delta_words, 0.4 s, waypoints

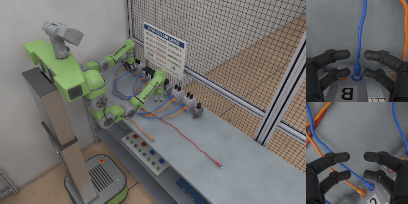R 44 1130 1268, -3 97 25, -3 -25 97, 22, tips 18 -19 131, 18 19 130, -18 19 131, -18 -19 131. L -190 1162 1653, -3 100 -3, -68 0 73, 21, tips 18 19 130, 18 -19 131, -18 -19 131, -18 20 131. Base. Camera 1217, 0 68 73, 100 -1 0

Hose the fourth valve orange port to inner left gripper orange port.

R right 15 down 16 near 121 tipnear 8 cw 28 tipleft 1 open 1t500500500i500500500m500500500r500500500 L left 56 up 32 near 28 ccw 26 open 1t500500500i500500500m500500500r500500500 B500500500
